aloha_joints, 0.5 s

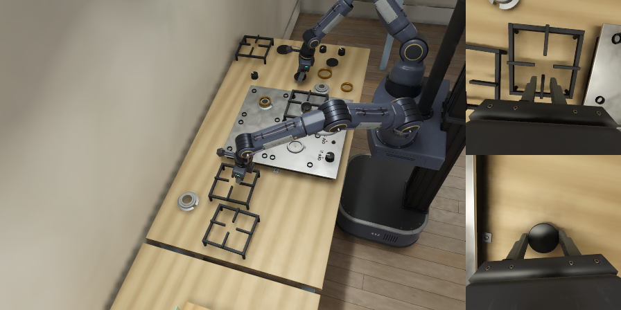R joints 2 46 6 96 -41 34 18, 543 -164 854, 21 6 -98, 29 -96 1, 60. L joints 30 52 1 44 -13 64 -27, 607 536 921, 21 1 -98, 3 -100 0, 26. Torso joints 520. Base. Camera 201 1274 2180, 30 -53 -80, -93 -35 -12
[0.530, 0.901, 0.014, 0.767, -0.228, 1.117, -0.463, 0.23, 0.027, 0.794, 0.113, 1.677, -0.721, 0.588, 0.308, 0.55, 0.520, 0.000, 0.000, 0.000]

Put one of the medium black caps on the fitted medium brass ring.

[0.530, 0.901, 0.014, 0.766, -0.228, 1.117, -0.463, 0.23, -0.108, 0.789, 0.210, 1.478, -0.654, 0.854, 0.350, 0.41, 0.520, 0.000, 0.000, 0.000]
